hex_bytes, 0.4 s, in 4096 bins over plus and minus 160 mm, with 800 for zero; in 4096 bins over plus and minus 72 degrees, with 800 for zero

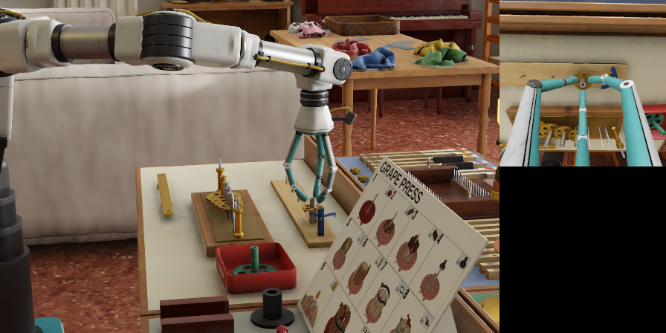R 131 538 1745, 0 100 0, -36 -1 -93, 25, tips 0 -19 199, 16 10 200, -17 10 200. Camera 616, 0 26 97, 100 2 0

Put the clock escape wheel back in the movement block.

7FD802831800800800DB8800800800800800800800800800
